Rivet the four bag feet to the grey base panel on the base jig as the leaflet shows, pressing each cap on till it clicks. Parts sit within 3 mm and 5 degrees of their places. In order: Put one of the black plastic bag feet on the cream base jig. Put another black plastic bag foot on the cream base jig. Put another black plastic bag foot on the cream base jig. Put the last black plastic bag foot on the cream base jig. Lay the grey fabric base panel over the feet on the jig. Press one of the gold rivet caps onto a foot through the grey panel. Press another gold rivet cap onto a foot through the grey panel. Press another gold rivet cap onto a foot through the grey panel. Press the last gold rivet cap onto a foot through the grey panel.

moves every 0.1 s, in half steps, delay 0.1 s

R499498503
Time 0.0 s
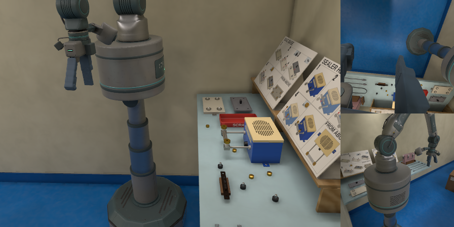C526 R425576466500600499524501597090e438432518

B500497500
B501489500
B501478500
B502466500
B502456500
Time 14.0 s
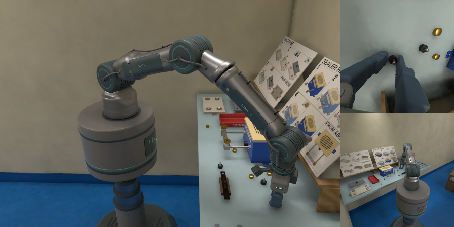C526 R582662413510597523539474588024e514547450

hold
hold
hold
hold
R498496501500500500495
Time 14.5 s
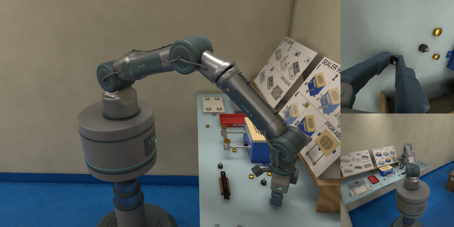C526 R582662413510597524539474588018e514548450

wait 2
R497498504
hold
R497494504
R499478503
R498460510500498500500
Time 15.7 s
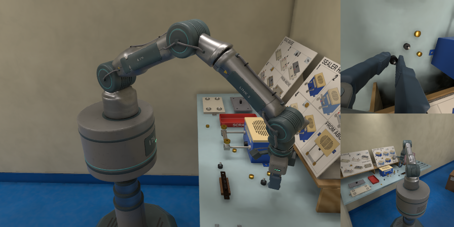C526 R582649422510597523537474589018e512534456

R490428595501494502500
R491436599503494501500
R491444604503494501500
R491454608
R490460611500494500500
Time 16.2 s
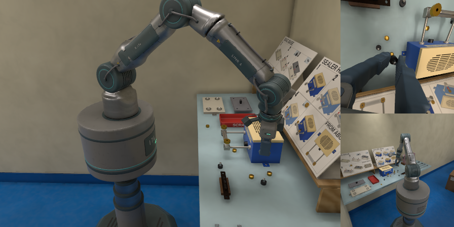C526 R579633446509597524533474591018e507515471

R489472614500494500500
R490482616500494500500
R490492616503496501500
R490494616503494501500
R490496616
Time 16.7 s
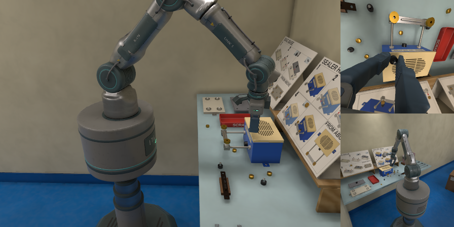C526 R577628474508597524529475592018e503504486

R490496616500494500500
R488498616500494500500
R488498616502494499500
R489498614502496499500
R489498614502496499500
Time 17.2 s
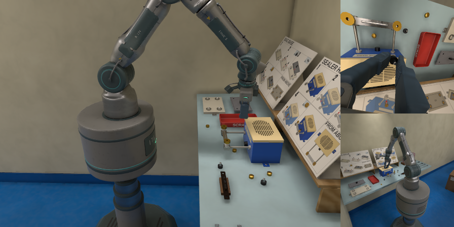C526 R575627503506597524525475594018e502500500

R489498614502494499500
R489500614502494499500
R489502614502494499500
R489504614
R489508614501494502500
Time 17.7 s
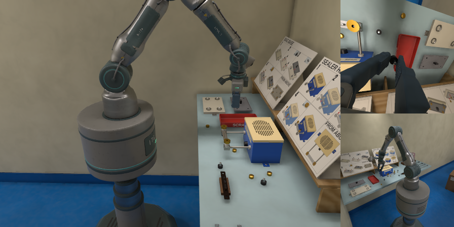C526 R572628531506597525520475595018e501498514

R489510614
R490514611502494499500
R490514611502494499500
R490516611502494499500
R490520611502496499500
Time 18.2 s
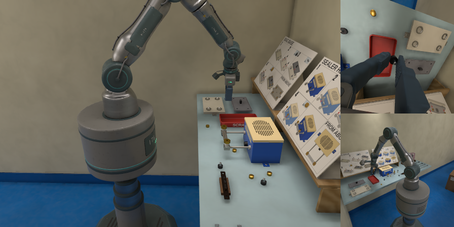C526 R570631560504597525516475595018e502501528

R489524609502496499500
R489526609502496499500
R491526608502494499500
R491528608502494499500
R490528607502494499500
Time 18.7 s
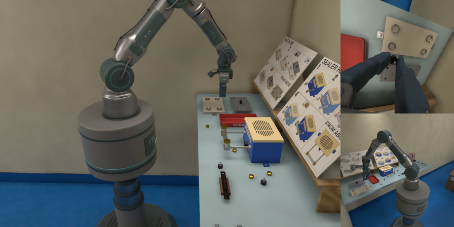C526 R567638588503597525512475596018e505508543

R490528607502496499500
R491526604502496499500
R491526597502496499500
R491524583502496499500
R492522567502496499500
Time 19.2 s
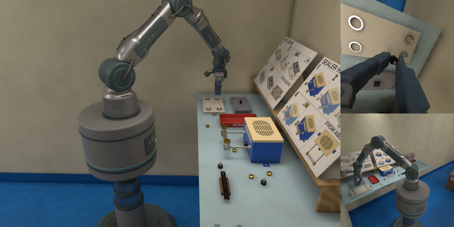C526 R565646615502597525508475597018e506518558

R495524543
R497526520
R498518505
hold
hold
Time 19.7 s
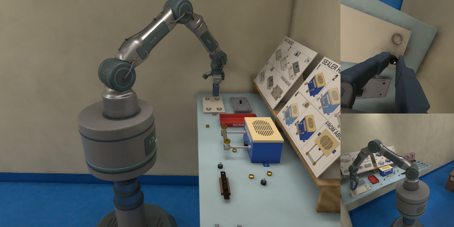C526 R564652625501597526506474596018e507525565

hold
hold
R498496496
R497496495
hold
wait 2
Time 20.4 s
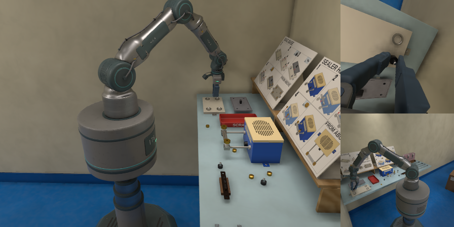C526 R564652624501597526506474596018e507525565

R505504502
R513512503
R518518504
R513518504
R505516502
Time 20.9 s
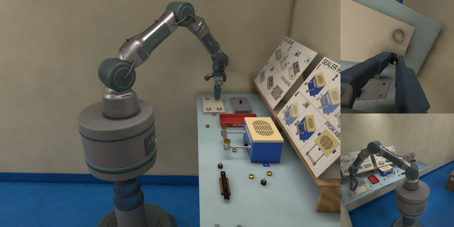C526 R566655625501597526506474596018e509528565

R500512500
R499506498
hold
hold
hold
R497496499500500500510
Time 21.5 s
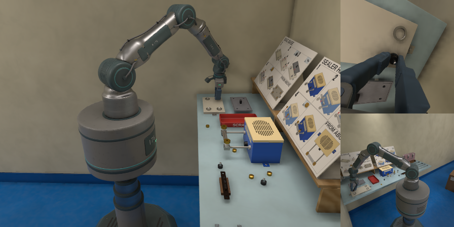C526 R568658626501597526506474596018e511531566

R497496499500500500506
hold
hold
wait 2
R497478495
R495460487
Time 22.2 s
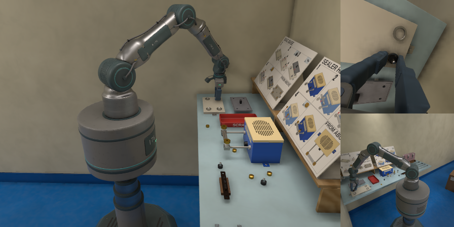C526 R567658626501597526506474596024e511531566

R493448461502496499500
R488450432500492500500
R485452406500490500500
R482452395500490500500
R481452388500490500500
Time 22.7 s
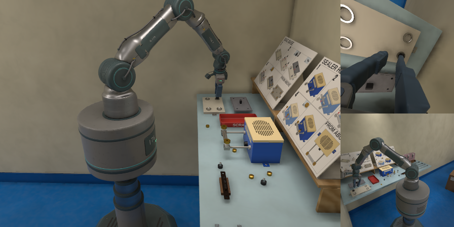C526 R566648614501597526502474597024e508519558

R483452389498488501500
R483454389498488501500
R483456389498488501500
R482456388499490503500
R484458387499490503500
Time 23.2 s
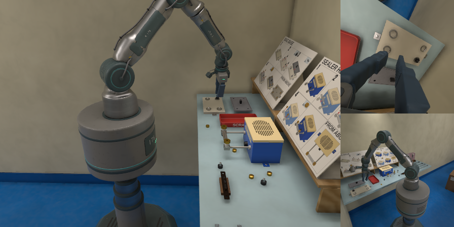C526 R562637587499597526493474596024e503506541

R488464385498488501500
R490468384500488500500
R491472383498488501500
R493474382498490501500
R495478381498490501500
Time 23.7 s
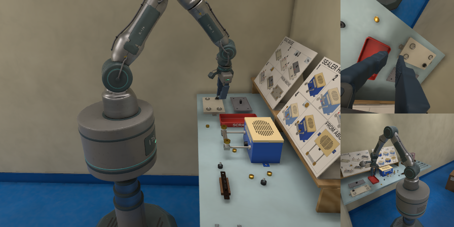C526 R560628558496596526484473595024e498497526

R497482380498488501500
R498488379498488501500
R500492378498488501500
R503496379498490501500
R503496379498490501500
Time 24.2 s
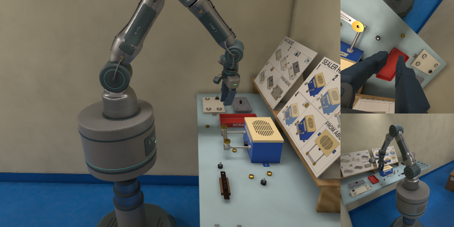C526 R560625532494596526475474593024e496495512

R505498378498488501500
R505498378499488498500
R505498378499488498500
R503500379498490501500
R506502380498490501500
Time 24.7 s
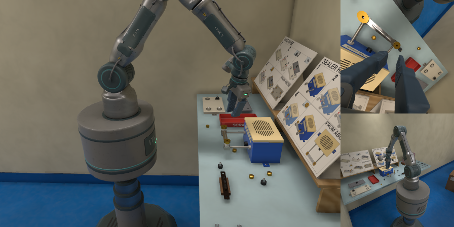C526 R561624502492596525466473590024e498498498

R508504381498490501500
R511512382497488499500
R516522386497488499500
R520536391498488501500
R525546395498488501500
